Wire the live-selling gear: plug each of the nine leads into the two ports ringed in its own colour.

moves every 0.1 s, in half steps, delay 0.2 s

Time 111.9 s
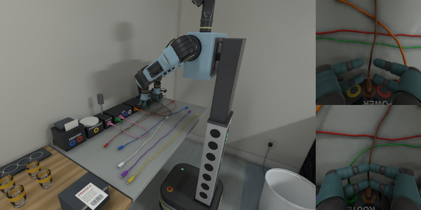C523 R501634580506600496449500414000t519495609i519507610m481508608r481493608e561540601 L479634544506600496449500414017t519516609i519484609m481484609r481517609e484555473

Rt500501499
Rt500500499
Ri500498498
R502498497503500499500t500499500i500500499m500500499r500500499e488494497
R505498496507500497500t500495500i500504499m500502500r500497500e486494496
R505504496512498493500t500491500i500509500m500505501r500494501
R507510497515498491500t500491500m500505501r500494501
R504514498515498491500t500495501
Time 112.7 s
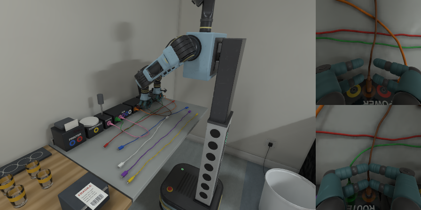C523 R501634580507600498449502414002t519491609i519509609m481509608r481492608e560539600 L479634544506600496449500414017t519516609i519484609m481484609r481517609e484555473

R502514497i500502500
R502510497t500501500
Ri500499500
hold
Rt500501500
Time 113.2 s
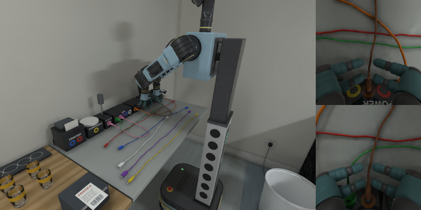C523 R502637580511599505450510414015t519485609i519516609m481513609r481487609e556540598 L479635544506600496449500414017t519516609i519484609m481484609r481517609e484555473

Rt500504500i500496500m500495500r500505500
Rt500505500i500495500
Rt500505500i500495500m500495500r500505500
Rt500505500i500495500m500499500r500501500
Rt500505500i500495500m500501500r500499500
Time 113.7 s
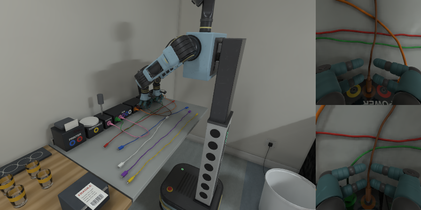C523 R502637580511599505450510414005t519490609i519511609m481510609r481490609e556540598 L479635544506600496449500414017t519516609i519484609m481484609r481517609e484555473

Rt500505500i500495500
Rt500505500i500495500
Rt500505500i500495500
Rt500505499i500494499
Ri500493498
Rt500504497i500495496m500496498r500504498
Rt500506495i500492493m500493496r500507496
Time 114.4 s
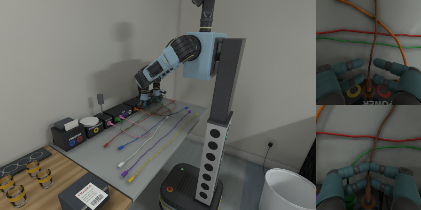C523 R502637580511599505450510414000t519496611i519507612m481510609r481490609e556540598 L479635544506600496449500414017t519516609i519484609m481484609r481517609e484555473

Rt500508493i500489490m500490494r500510494
Rt500508493i500488490m500491494r500509494
hold
Ri500489491
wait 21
R500496500
R500494500
R497492501
R497492501
R497492501
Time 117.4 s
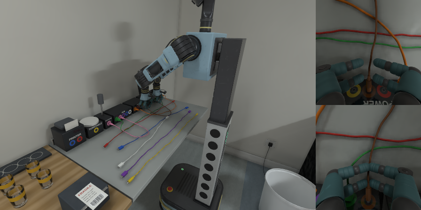C523 R502637580511599505450510414000t519496610i519506611m481509609r481491609e557540598 L479634544506600496449500414017t519516609i519484609m481484609r481517609e484555473

hold
hold
hold
hold
hold
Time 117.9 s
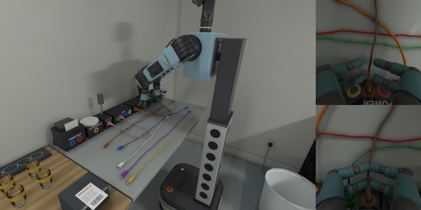C523 R502636580511599505450510414000t519496610i519506611m481509609r481491609e557540598 L479634544506600496449500414017t519516609i519484609m481484609r481517609e484555473

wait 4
R491498504t500508493i500488490m500491493r500509493
R487496506i500487489m500490492r500510492
R482496510
R479496510
R477496514
R475498513
Rm500490492
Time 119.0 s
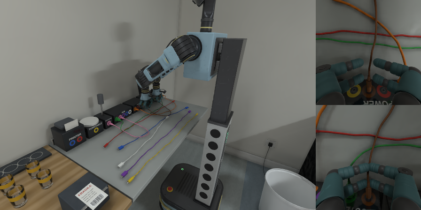C523 R501636581511599506450510414000t519496610i519506611m481508609r481492608e555540597 L480634543506600496449500414017t519516609i519484609m481484609r481517609e484555474

R481496511
hold
hold
hold
R493496503
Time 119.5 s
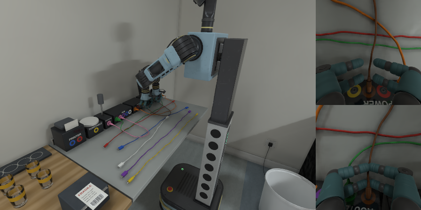C523 R500636581511599506450510414000t519496610i519506611m481508609r481492608e555540597 L480634543506600496449500414017t519516609i519484609m481484609r481517609e484555474

R504496498
R505496496t500504495i500492492m500494495r500506495
Rt500495497i500501496m500501498r500499498
Rt500490499i500508498m500506500r500494500
Rt500490501i500509500m500507501r500494501
Rt500494501m500506501r500494501
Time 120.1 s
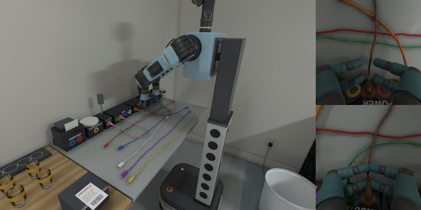C523 R500636581511599506450510414000t519493608i519507608m481510608r481490608e556540598 L479635544506600496449500414017t519516609i519484609m481484609r481517609e484555473

Rm500503501r500497501
Rt500499500m500501500
R504496498 L502496497
R512484493500506500500m500499500 L508484491500496500500
R524470489500514500500t500495500i500505500m500504500r500495500 L515470481500488500500t500504500i500496500m500496500r500504500
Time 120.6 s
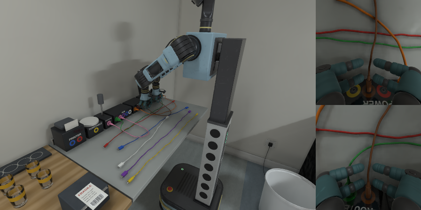C523 R501636581511599505450510414014t519485609i519515609m481516609r481485609e556540598 L479634544506600496449500414017t519516609i519484609m481484609r481517609e484555473

R547462485497530501500 L515464458500476500500
R571462481497546501500m500504500 L514466430500462500500m500497500r500503500
R592468483496562502500e577478542 L506474404500452500500
R605474484496572502500e590478541 L500480388501444498500
R613480487496578502500 L495486378501438498500
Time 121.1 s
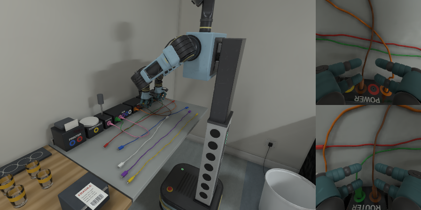C523 R510630578511599502433509427023t519480609i519520609m481520609r481480609e565536604 L481629535506600498465500406024t519520609i519480609m481480609r481520609e478556462

R617482487496580502500 L494488373501436498500
R618484490498582503500 L492490371498434499500e490490370
R618488490498582503500 L492492371498434499500
R614494492498582503500 L491496366498432499500
R616500493498580503500 L489500360498430499500
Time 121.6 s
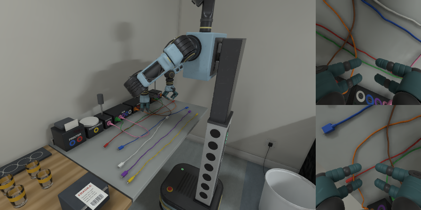C523 R532626576507600495404505471024t519480609i519520609m481520609r481480609e587532610 L480626511507600501507501400024t519520609i519480609m481480609r481520609e475556436

R615504495500580504500 L486506351498426499500
R614508497500580504500 L485508346500424500500
R615510498501580503500 L482512342500422500500
R614510499501578503500 L482512342500424500500
R606510501501572503500 L484512354498430499500
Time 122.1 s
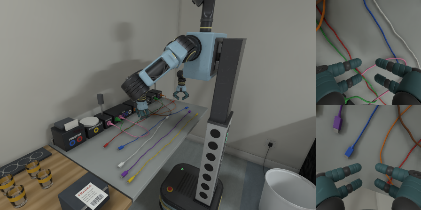C523 R554627576500600493403502526024t519480609i519520609m481520609r481480609e609527609 L477628483506600505554501416024t519520609i519480609m481480609r481520609e480547408

R592508502501562503500 L485508374498438499500
R563506502502542501500 L489506413498458499500
hold
hold
hold
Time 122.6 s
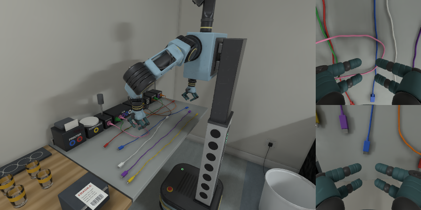C523 R570629576496600494420500560024t519480609i519520609m481520609r481480609e620520605 L475629461504600506581500442024t519520609i519480609m481480609r481520609e486535394

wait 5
R503500499
hold
R503500499
hold
hold
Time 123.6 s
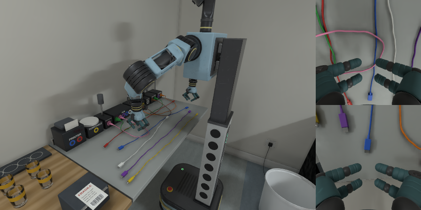C523 R571629576496600494420500560024t519480609i519520609m481520609r481480609e621520605 L474630460504600506582500443024t519520609i519480609m481480609r481520609e486534393

B500504500
B500515500
B500530500
B501544500
B501551500
B501551500
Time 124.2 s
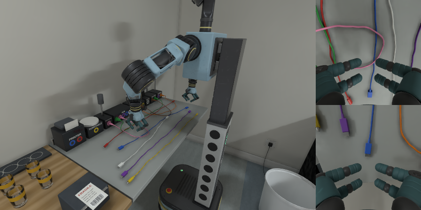C523 R567630570496600494420500560024t519480609i519520609m481520609r481480609e615520595 L471629454504600505582500443024t519520609i519480609m481480609r481520609e480534384

B501544500
B501532500
B500516500
hold
hold
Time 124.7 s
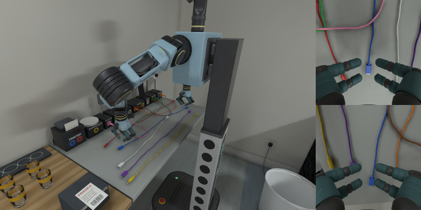C523 R554629549497600495420500560024t519480609i519520609m481520609r481480609e604520578 L457630433505600506582500443024t519520609i519480609m481480609r481520609e469534367

hold
hold
hold
hold
hold
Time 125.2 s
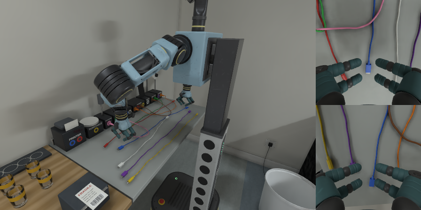C523 R555629550496600494420500560024t519480609i519520609m481520609r481480609e604520578 L458629434504600506582500443024t519520609i519480609m481480609r481520609e470534367

hold
R511512519 L503510502
R520522536 L502520501
R526532552 L502530501500498500500
R527534555 L501530503
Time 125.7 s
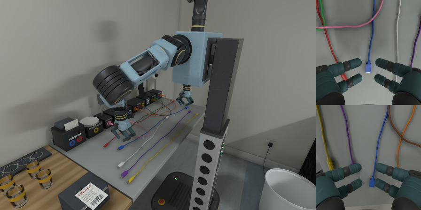C523 R555630551496600494420500560024t519480609i519520609m481520609r481480609e605520578 L458630434504600506582500443024t519520609i519480609m481480609r481520609e470535367

R521526542 L501524503
R513514525
hold
hold
hold
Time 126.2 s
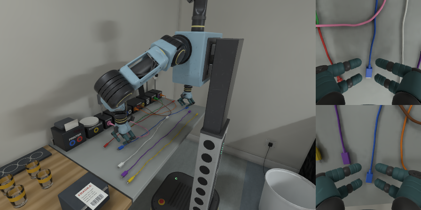C523 R559635559496600494420500560024t519480609i519520609m481520609r481480609e605520578 L458635434504600506582500443024t519520609i519480609m481480609r481520609e470538369

hold
R500512500499512502500t500501500i500499500m500499500r500501500 L502512497500504500500t500498499i500502499m500502499r500498499
R498526503499522502500 L503524495499510502500t500496498i500505497m500506497r500494497
R497536505500524500500 L504534493499512502500t500498499i500502499m500503499r500497499
R498536506502522501500 L504536493500510500500t500501501i500499501m500499501r500501501
R498532503 L502532497i500498502
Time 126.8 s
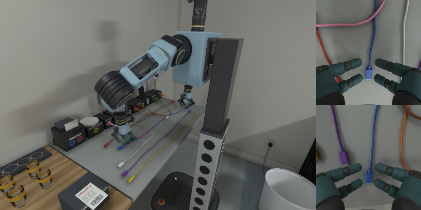C523 R559638560495600494424500566022t519481609i519519609m481519609r481480609e604522579 L458637434504600505581500441019t519518608i519483607m481483608r481517608e470540369

R500526500 L502526497t500501501
L501516498
L501510498
Rt500505500i500495500m500496501r500504501 Lt500495500i500505500m500504501r500496501
L501508498500500500500
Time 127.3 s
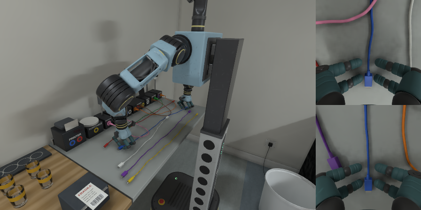C523 R558642561495600496430499571022t519481609i519519609m481519608r481481608e601524579 L458642433504600505579500438022t519519609i519481609m481481608r481518608e470542371

R500508500t500505500i500495500 Lt500495500i500505500
Rt500505500i500495500m500497502r500503502 Lt500495500i500505500m500503502r500497502
Rt500505500i500495500m500502502r500498502 Lt500495500i500505500m500498502r500502502
Rt500505500i500495500 Lt500495500i500505500
Rt500505500i500495500 Lt500495500i500505500
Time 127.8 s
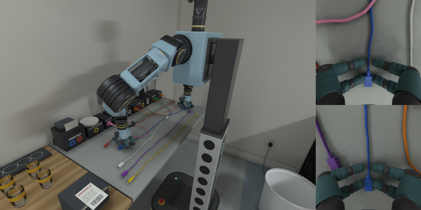C523 R558642561495600496430499571008t519488609i519513609m481515607r481485607e601525579 L458642433504600505579500438009t519512609i519487609m481485607r481515607e470542371

Rt500505500i500495500 Lt500495500i500505500
Rt500505500i500495500 Lt500495500i500505500
Rt500505500i500495500 Lt500495500i500505500
Rt500501499i500499499m500501502r500498502 Lt500499499i500501499m500499502r500501502
Rt500503498i500495497m500497500r500503500 Lt500497497i500505496m500503499r500497499
